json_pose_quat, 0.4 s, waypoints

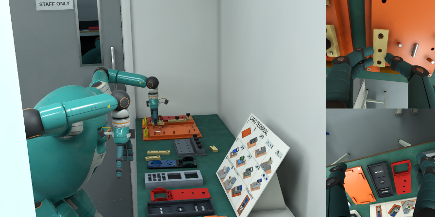R 326 -368 172, 0 1 -100, 0 100 1, 126, tips 0 -75 146, 12 74 147, -12 74 147. L 309 531 59, 3 8 -100, 20 -98 -7, 17, tips 0 15 143, 12 -19 146, -12 -19 146. Base. Camera 640 -1674 720, -12 96 -25, 99 12 -4
{"right": {"position": [0.326, -0.368, 0.172], "rotation": [0.000, -0.001, -1.000, -0.007], "gripper": 0.126, "thumb": [0.000, -0.075, 0.146], "index": [0.012, 0.074, 0.147], "middle": [-0.012, 0.074, 0.147]}, "left": {"position": [0.309, 0.531, 0.059], "rotation": [0.037, -0.994, -0.100, -0.017], "gripper": 0.017, "thumb": [0.000, 0.015, 0.143], "index": [0.012, -0.019, 0.146], "middle": [-0.012, -0.019, 0.146]}, "base": [0.000, 0.000, 0.000]}

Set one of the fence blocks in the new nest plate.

{"right": {"rotation": [0.000, -0.001, -1.000, 0.000]}, "left": {"position": [0.309, 0.531, 0.047], "rotation": [0.037, -0.994, -0.100, -0.016], "gripper": 0.003, "thumb": [0.000, -0.016, 0.125], "index": [0.012, 0.011, 0.133], "middle": [-0.012, 0.010, 0.133]}}
